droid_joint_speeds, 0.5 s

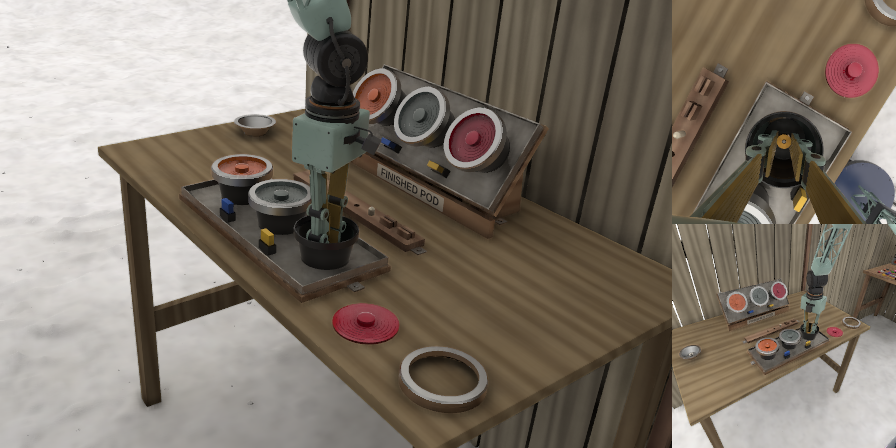R joints 17 57 100 0 23 -129, 786 -229 48, 0 0 -100, -93 -38 0, 25. Torso joints 259. Base. Camera 106 -1147 679, 54 70 -46, 81 -59 5

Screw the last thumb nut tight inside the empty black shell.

[0.00, 0.00, 0.00, 0.01, 0.00, 1.52, 0.91, 0.000, 0.000, 0.000, 0.000]
